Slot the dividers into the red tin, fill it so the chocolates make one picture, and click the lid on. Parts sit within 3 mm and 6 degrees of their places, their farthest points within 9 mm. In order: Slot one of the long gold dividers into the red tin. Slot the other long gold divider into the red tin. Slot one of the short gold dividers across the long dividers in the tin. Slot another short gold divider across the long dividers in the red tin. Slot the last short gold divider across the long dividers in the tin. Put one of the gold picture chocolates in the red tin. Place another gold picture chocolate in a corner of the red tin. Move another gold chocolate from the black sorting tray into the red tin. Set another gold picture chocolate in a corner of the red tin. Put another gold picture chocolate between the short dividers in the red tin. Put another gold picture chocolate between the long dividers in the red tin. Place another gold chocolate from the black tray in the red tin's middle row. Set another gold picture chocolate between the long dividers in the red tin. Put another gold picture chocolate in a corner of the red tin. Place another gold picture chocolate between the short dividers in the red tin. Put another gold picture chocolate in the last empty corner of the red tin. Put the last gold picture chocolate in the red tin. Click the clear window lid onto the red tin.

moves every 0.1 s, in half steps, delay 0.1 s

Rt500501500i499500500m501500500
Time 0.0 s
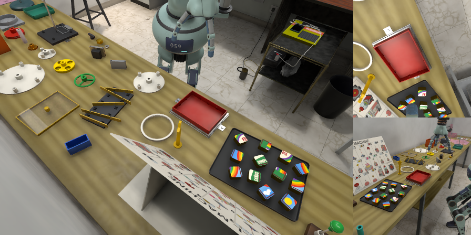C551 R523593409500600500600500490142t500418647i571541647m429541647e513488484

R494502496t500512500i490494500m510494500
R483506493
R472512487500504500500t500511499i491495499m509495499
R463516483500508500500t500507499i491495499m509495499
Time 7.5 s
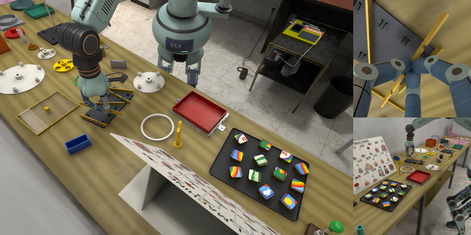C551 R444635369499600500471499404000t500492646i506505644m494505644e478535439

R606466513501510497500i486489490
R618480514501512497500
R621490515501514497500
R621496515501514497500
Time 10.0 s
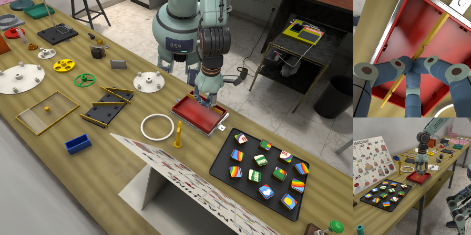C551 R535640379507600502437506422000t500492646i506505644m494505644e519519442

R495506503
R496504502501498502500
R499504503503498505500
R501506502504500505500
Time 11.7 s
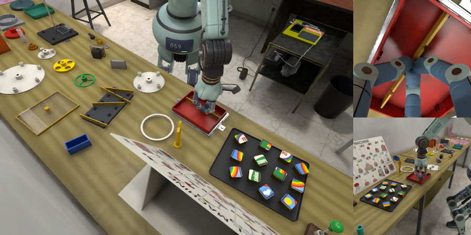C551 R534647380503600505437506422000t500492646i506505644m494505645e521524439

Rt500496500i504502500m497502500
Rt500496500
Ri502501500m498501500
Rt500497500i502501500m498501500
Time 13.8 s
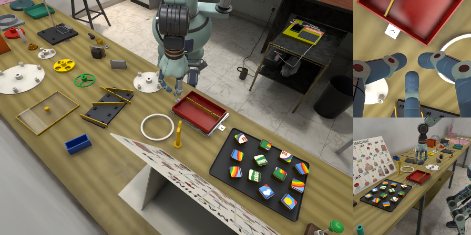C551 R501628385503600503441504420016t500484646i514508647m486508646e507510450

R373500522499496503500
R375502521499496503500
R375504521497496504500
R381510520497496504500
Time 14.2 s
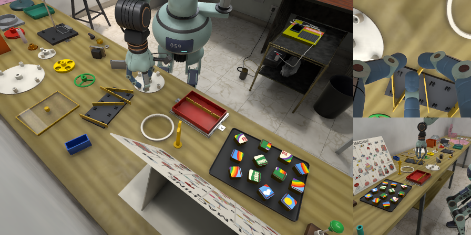C551 R473629390502600502444503417016t500484646i514508647m486508646e496510452

R390518520499496503500
R409526515499496503500
R436536511497496504500
R463538507497496504500
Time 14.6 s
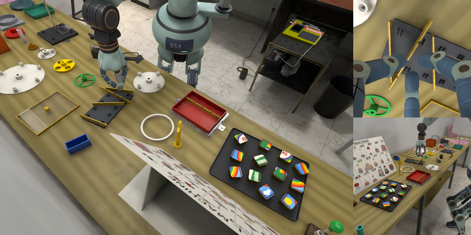C551 R451633394501600501446501416016t500484646i514508647m486508646e485514452

R486530503
R498518501
R502508499500500500500
hold
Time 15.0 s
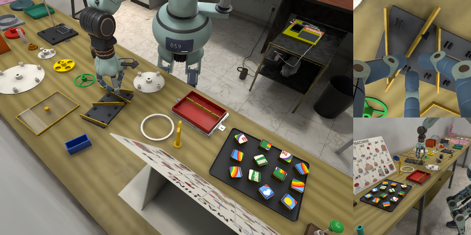C551 R448639394500600500448500415016t500484646i514508647m486508646e482517450

R500500500
hold
R500502500
R500506500
R500514500
R500520500
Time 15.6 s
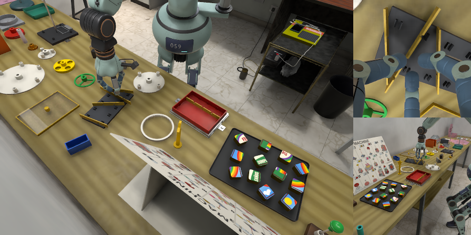C551 R448639394500600500448500415016t500484646i514508647m486508646e481518449

R502524499
R502526499
R500522500
R500516500
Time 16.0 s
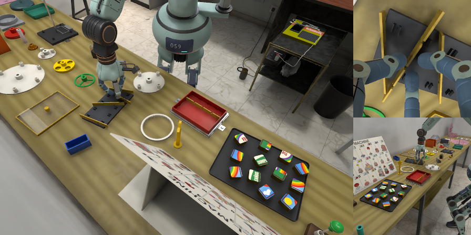C551 R448645394500600500448500415016t500484646i514508647m486508646e480521447

R500510500
hold
hold
Rt500504500i496497500m504498500
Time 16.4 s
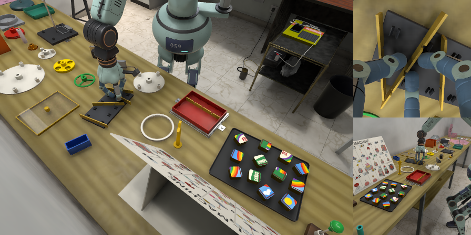C551 R448647394500600500448500415016t500484646i514508647m486508646e480522447

hold
Rt500505500i496497500
Rt500505500i495497500m504498500
Rt500504500i495497500m504498500
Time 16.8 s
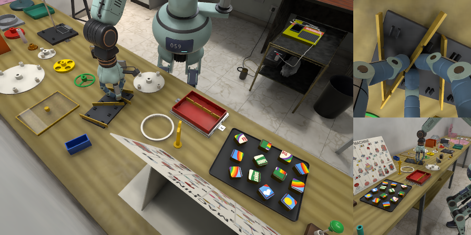C551 R448647394500600500448500415008t500488646i510506647m490506646e480522447

Rt500499500i499500500
Rm505497500
Rm505497500
Rt500505498i495496497m504497497
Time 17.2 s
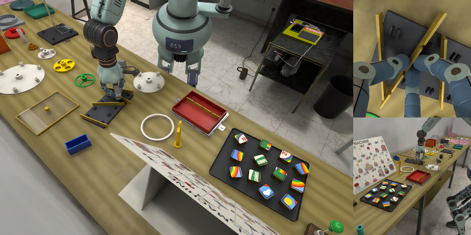C551 R448647394500600500448500415005t500488647i509506647m493505647e480522447

Rt500512495i487492492m510494492
Rt500517492i480488487m516490487
Rt500516491i480488486m518489486
Rm517489487
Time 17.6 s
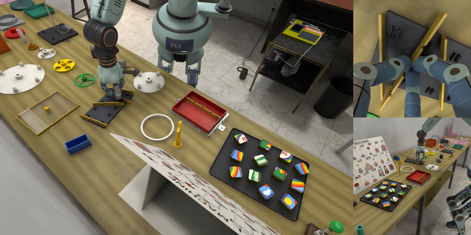C551 R448647394500600500448500415000t500491646i506504646m495504646e480522447

hold
hold
R500486500
R500470500
R508452498
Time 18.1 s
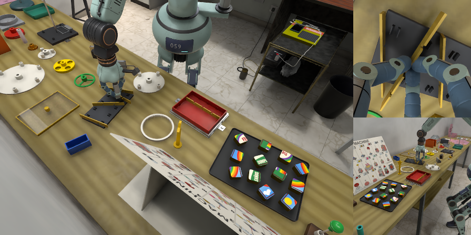C551 R448645394500600500448500415000t500491646i506504646m495504646e480521447

R522438494
R553438485
R584450477501502497500
R603466470501504497500
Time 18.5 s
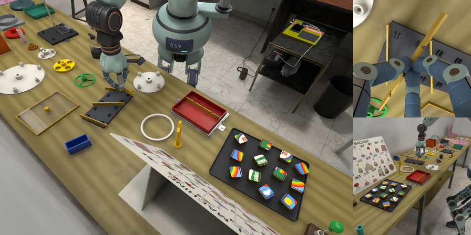C551 R456632392500600500447500415000t500491646i506504646m495504646e485514451

R615480467499506498500
R620490464498506496500
R619496465500504496500
R619500465500504496500
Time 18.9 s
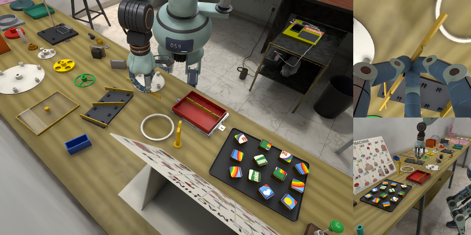C551 R481628385501600499444500417000t500491646i506504646m495504646e497511451

R619502467501504497500
R619504467501506497500
R619506465498506496500
R610512469498504496500
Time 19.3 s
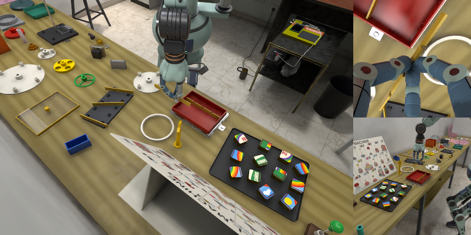C551 R507629377503600500441501419000t500491646i506504646m495504646e507513447

R598518473498504496500
R572528479498504496500
R547536486500504496500
R522532494
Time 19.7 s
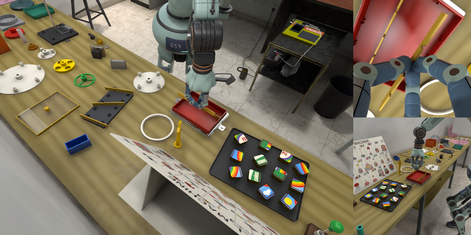C551 R526634372505600499438502421000t500491646i506504646m495504646e516518443

R507524497499502498500
hold
hold
R500500500
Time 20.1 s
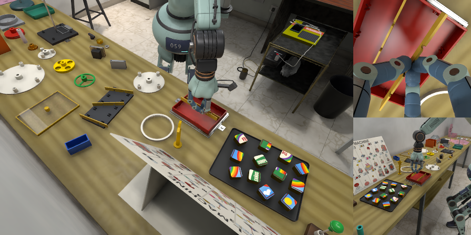C551 R528638371506600499437503422000t500491646i506504646m495504646e517521440

hold
hold
R497506499497500499500
R496510500496500495500
R496512502
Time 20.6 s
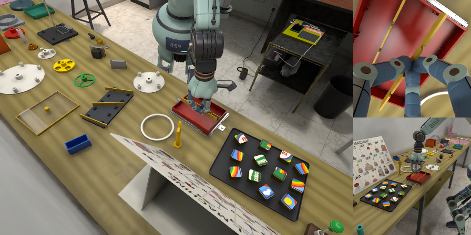C551 R528639371506600498437502422000t500491646i506504646m495504646e517521440

R498512501
R496510502
R495508504
R497506504501500502500
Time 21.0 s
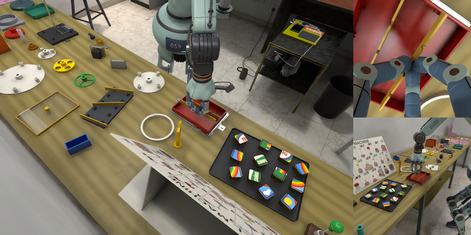C551 R527641372508600497437503422000t500491646i506504646m495504646e516522440

R498504501502500504500
R500506500504500505500
R502510499504500505500
R502512499502500504500
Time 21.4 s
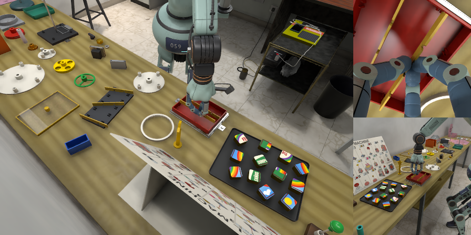C551 R527643372505600499437503422000t500491646i506504646m495504646e516523439

R502510499501500502500
R502512499501500502500
R500514500
R500514500
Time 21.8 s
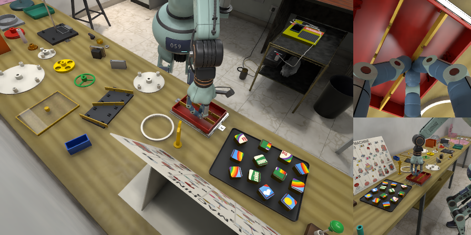C551 R527645372503600500437502422000t500491646i506504646m495504646e517525437

R499512498
hold
R500502500
hold
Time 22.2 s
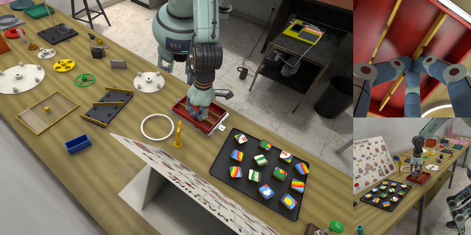C551 R527647371503600500437502422000t500491646i506504646m495504646e517526436

hold
Rt500508496i490494494m509494494
Rt500499500i499500500m501500500
Rt500498500i502501500m498501500
Rt500496500i504502500m497502500
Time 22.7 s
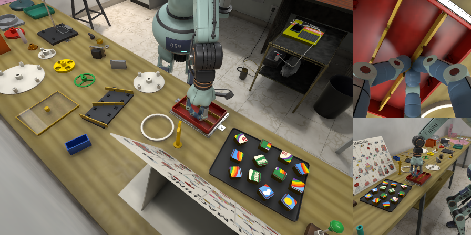C551 R527647372503600500437502422002t500489646i507505646m494505646e517526436

Rm497501499
hold
Ri502501500m497501500
Ri502501500m497501501
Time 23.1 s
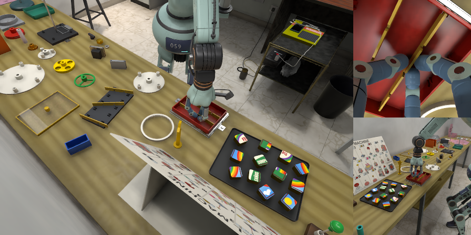C551 R527647372503600500437502422008t500486646i510506646m491506645e517526436

Ri502501500m497501501
hold
Rt500499500
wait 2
R500488500t500498500i503501500m497501500
R498472501
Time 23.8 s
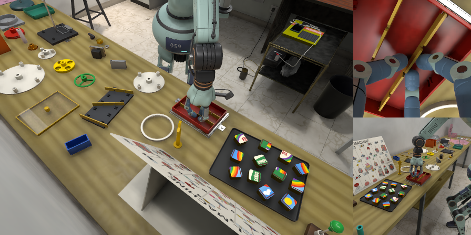C551 R527647372503600500437502422012t500485646i512508646m488507646e517526436

R488450499
R474438497500498500500
R444438494500496500500
R414448493500494500500
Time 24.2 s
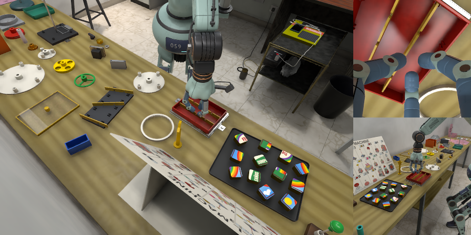C551 R525637371504600499438502422017t500484646i514509646m486508646e516521440

R391462491501492502500
R383478488501492502500
R381490489501490502500
R379496490499490503500
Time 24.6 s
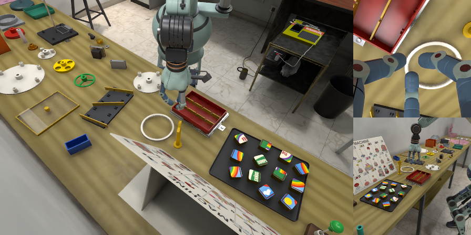C551 R503629369503600500442502419017t500484646i515509646m485508646e506518442

R379498490499492503500
R379500490499492503500
R379500488499490503500
R379502488501490502500
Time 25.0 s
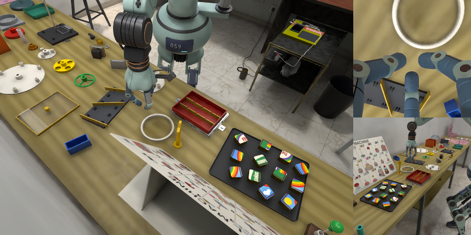C551 R476628367502600500448501415017t500484646i515509646m485508646e494523441

R379504490501490502500
R381508489499492503500
R388514490499492503500
R403522492499490503500
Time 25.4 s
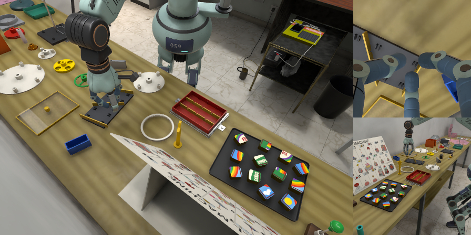C551 R449629364502600500454501411017t500484646i515509646m485508646e482533438

R428532493499490503500
R454538493499492503500
R480532496
R495522498
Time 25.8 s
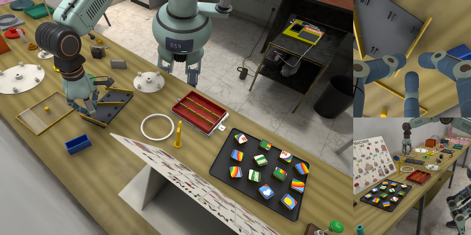C551 R433635363501600500461501408017t500484646i515509646m485508646e473547436

R500512500
R500504500500498500500
hold
hold
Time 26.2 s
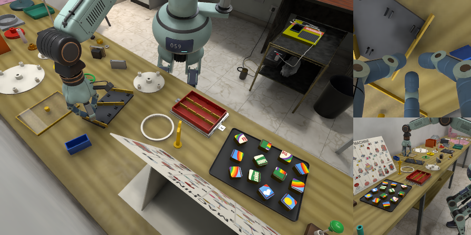C551 R432638363500600500461500408017t500484646i515509646m485508646e472549435

R501504502
R501510502
R498516501
R498522501
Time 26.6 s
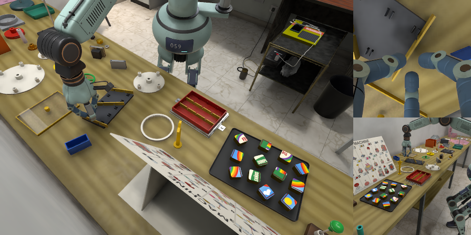C551 R432639363500600500462500408017t500484646i515509646m485508646e472549435

R500526500
R500526500
R500520500
R500512500
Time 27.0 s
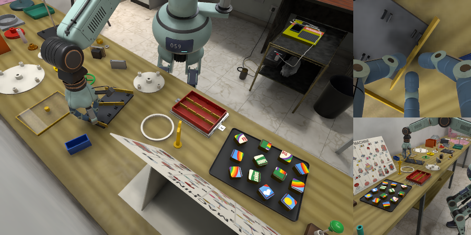C551 R432645363500600500462500408017t500484646i515509646m485508646e472552435

R500506500
hold
Rt500504500i497498500m504498500
hold
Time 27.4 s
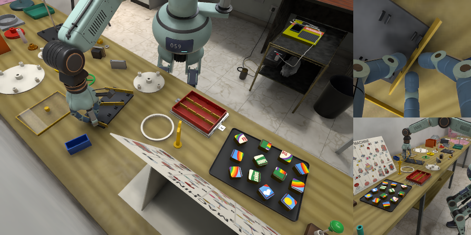C551 R432646363500600500462500408017t500484646i515509646m485508646e471553434

Rt500504500
Rt500504500i496498500m504498500
Rt500504500m504498500
Rt500504500i496498500m504498500
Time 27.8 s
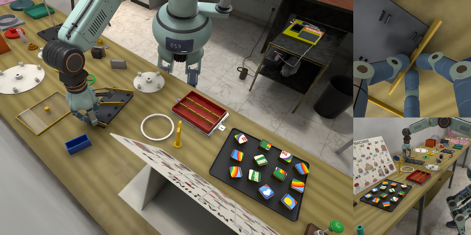C551 R432646363500600500462500408009t500488646i512507646m489506646e471553434

Rt500499500i496497500m501500500
Ri496497500m499500500
Ri495497500
Rt500502499i499499499m501499499
